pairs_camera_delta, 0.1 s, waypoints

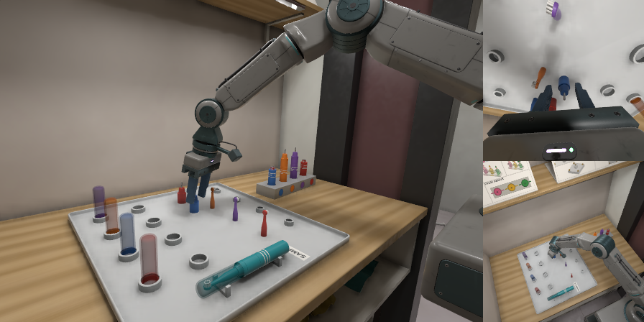R -120 92 680, -22 93 28, -39 18 -90, 45. Base. Camera 284, 3 -98 -21

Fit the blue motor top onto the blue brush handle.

position x=-6 y=+24 z=+6 rotation rx=+0.0 ry=+0.0 rz=+0.1 | base forward=+1 left=+0 turn_left=+0.0
